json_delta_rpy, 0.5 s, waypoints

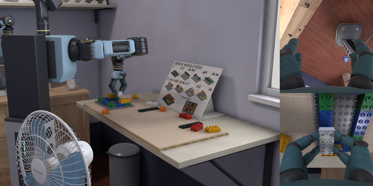R 457 -233 84, -1 2 -100, -78 62 2, 25, tips 19 -20 130, 19 21 131, -19 21 131, -19 -20 130. L 286 420 298, 0 0 -100, 0 -100 0, 112, tips 19 66 131, 19 -66 131, -19 -66 131, -19 66 131. Base. Camera -1366 -996 510, 92 31 -22, 32 -95 -1

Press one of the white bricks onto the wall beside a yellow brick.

{"right": {"position": {"x": 0.9, "y": 1.0, "z": -20.4}, "rotation": {"roll": -0.3, "pitch": -0.4, "yaw": -0.3}, "grip": 0.09, "thumb": {"thumb_x": -0.2, "thumb_y": 24.6, "thumb_z": -11.9}, "index": {"index_x": 0.0, "index_y": -37.3, "index_z": -21.6}, "middle": {"middle_x": 0.0, "middle_y": -38.1, "middle_z": -21.8}, "ring": {"ring_x": 0.0, "ring_y": 36.0, "ring_z": -20.5}}}
